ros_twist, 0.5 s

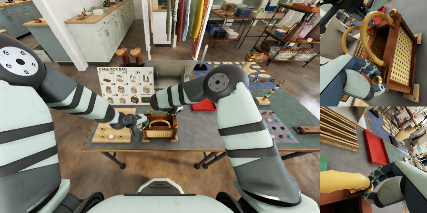R 514 -88 146, -1 0 -100, 67 -74 0, 16, tips 11 26 104, 20 56 105, 4 53 105, -8 34 49. L 423 95 145, -1 0 -100, -79 61 1, 16, tips 15 -26 104, 20 -54 105, 6 -56 105, -9 -34 49. Base. Head 0 50. Camera 132 1 680, 64 0 -77, 0 -100 0

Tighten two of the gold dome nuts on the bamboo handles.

right_twist: {linear: {x: -0.002, y: -0.003, z: -0.002}, angular: {x: 0.02, y: 0.00, z: 1.44}}
right_gripper: {position: 0.018}
right_thumb: {thumb_x: 0.000, thumb_y: -0.002, thumb_z: -0.001}
right_index: {index_x: 0.000, index_y: 0.002, index_z: 0.000}
right_middle: {middle_x: 0.000, middle_y: 0.004, middle_z: 0.000}
right_ring: {ring_x: 0.000, ring_y: 0.000, ring_z: 0.000}
left_twist: {linear: {x: -0.001, y: -0.005, z: 0.001}, angular: {x: 0.00, y: -0.01, z: 1.43}}
left_gripper: {position: 0.019}
left_thumb: {thumb_x: 0.000, thumb_y: 0.002, thumb_z: 0.001}
left_index: {index_x: 0.000, index_y: -0.003, index_z: 0.000}
left_middle: {middle_x: 0.000, middle_y: -0.003, middle_z: 0.001}
left_ring: {ring_x: 0.000, ring_y: 0.000, ring_z: 0.000}
cmd_vel: {linear: {x: 0.000, y: 0.000}, angular: {z: 0.000}}
head: {pan: 0.00, tilt: 0.00}
